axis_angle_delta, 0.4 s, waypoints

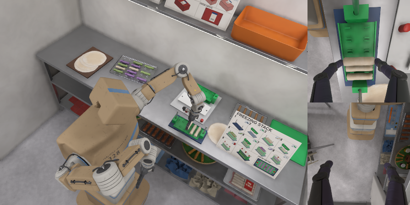R 282 -33 242, 0 0 -100, 0 100 0, 126, tips 0 -74 146, 0 74 147. L 316 513 64, 0 -1 -100, 0 100 -1, 76, tips 0 47 146, 0 -46 147. Base. Camera 467 -451 1414, -27 57 -78, 85 53 9

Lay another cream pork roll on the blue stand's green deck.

right position: 0.1 0.0 0.1; rotation: 0.71 -0.70 -0.02 0.1
left position: 0.1 -0.2 -2.4; gripper: 6.1; thumb: 0.0 -0.3 0.0; index: 0.0 0.5 0.0
base: 0.1 0.0 0.0
